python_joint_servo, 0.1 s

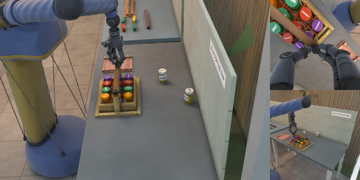R joints 110 31 -113 127 -69 6 40, 584 -90 159, 0 0 -100, -81 58 0, 20, tips 0 -21 176, 15 21 178, -15 22 178. Torso joints 695. Base. Camera 1214 -1734 1185, -25 78 -58, 96 27 -6
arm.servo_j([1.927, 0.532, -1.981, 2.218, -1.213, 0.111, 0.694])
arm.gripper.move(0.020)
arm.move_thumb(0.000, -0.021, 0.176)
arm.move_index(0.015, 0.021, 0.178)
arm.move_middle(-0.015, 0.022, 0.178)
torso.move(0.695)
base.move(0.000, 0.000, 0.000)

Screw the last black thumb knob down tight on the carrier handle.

arm.servo_j([1.916, 0.538, -1.964, 2.215, -1.231, 0.119, 1.099])
arm.gripper.move(0.006)
arm.move_thumb(0.000, -0.013, 0.173)
arm.move_index(0.015, 0.014, 0.175)
arm.move_middle(-0.015, 0.014, 0.175)
